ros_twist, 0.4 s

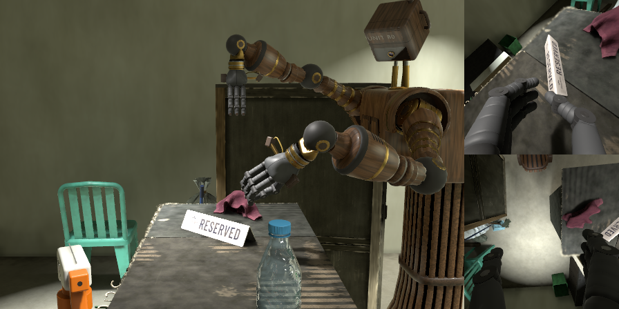R 664 39 1308, 0 0 -100, 0 100 0, 126, tips 0 -75 145, 23 74 147, 0 74 147, -23 74 147. L 632 583 1124, 64 -35 -68, -70 -63 -34, 10, tips 0 14 144, 23 -14 146, 0 -13 146, -23 -14 146. Camera 695 1699 1413, -1 -99 -16, -100 1 -1

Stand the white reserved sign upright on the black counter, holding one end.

right_twist: {linear: {x: -0.001, y: 0.008, z: 0.001}, angular: {x: 0.00, y: 0.00, z: 0.02}}
right_gripper: {position: 0.126}
right_thumb: {thumb_x: 0.000, thumb_y: 0.000, thumb_z: 0.000}
right_index: {index_x: 0.000, index_y: 0.000, index_z: 0.000}
right_middle: {middle_x: 0.000, middle_y: 0.000, middle_z: 0.000}
right_ring: {ring_x: 0.000, ring_y: 0.000, ring_z: 0.000}
left_twist: {linear: {x: -0.026, y: 0.035, z: -0.126}, angular: {x: -0.22, y: -0.49, z: -0.30}}
left_gripper: {position: 0.013}
left_thumb: {thumb_x: 0.000, thumb_y: 0.019, thumb_z: 0.008}
left_index: {index_x: 0.000, index_y: -0.011, index_z: 0.004}
left_middle: {middle_x: 0.000, middle_y: -0.010, middle_z: 0.004}
left_ring: {ring_x: 0.000, ring_y: -0.007, ring_z: 0.004}
